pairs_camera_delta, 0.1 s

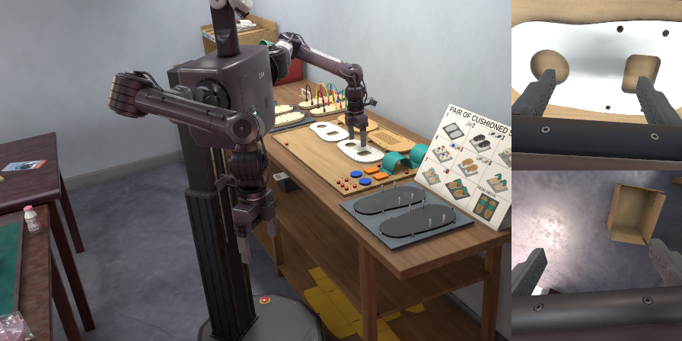R 9 171 1264, 12 90 42, 50 -42 76, 110. L 425 -127 2267, 13 90 42, 35 36 -87, 86. Base. Camera 953, -13 -90 -42

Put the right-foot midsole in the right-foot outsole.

R: position x=+0 y=+0 z=+0 rotation rx=+0.0 ry=+0.0 rz=-0.1 | L: position x=+1 y=+13 z=+6 | base forward=+0 left=+0 turn_left=+0.0
